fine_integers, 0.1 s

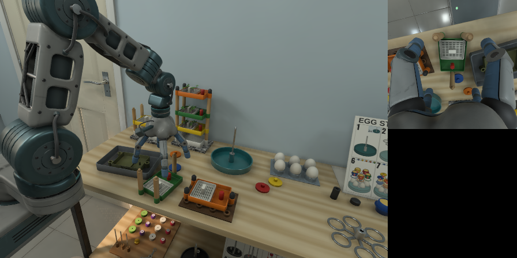R 346 -258 130, 0 0 -100, 82 57 0, 160, tips 0 -91 157, 91 0 158, 0 91 158, -91 0 157. Base. Camera -196 -565 529, 85 30 -42, 35 -93 4
34573,-25793,12954,14596,27779,19,16040,0,-9125,15738,9101,0,15755,0,9126,15789,-9105,0,15744,0,0,0

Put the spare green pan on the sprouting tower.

34572,-25799,10546,14592,27780,19,15741,0,-8725,15838,8501,0,15955,0,8626,15989,-8505,0,15944,2,0,-1
